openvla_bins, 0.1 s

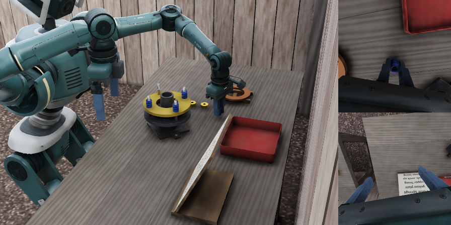R -154 -25 1125, 2 86 51, 18 -50 85, 110. L 189 -5 1696, 3 86 51, -66 40 -64, 20. Base. Camera 898, -3 -86 -51

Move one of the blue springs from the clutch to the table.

128 128 128 128 128 128 255 128 131 130 128 128 128 0 128 128 128
